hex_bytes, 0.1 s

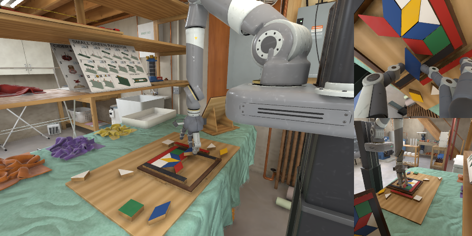R 74 380 830, -1 100 6, -22 -6 97, 38, tips 0 -32 176, 30 116 164, 0 29 178, -30 116 164. Base. Camera 1259, 0 26 97, 100 2 0

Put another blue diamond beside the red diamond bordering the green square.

8297C98128057F9823D95800800800800800800800800800800800800800800800
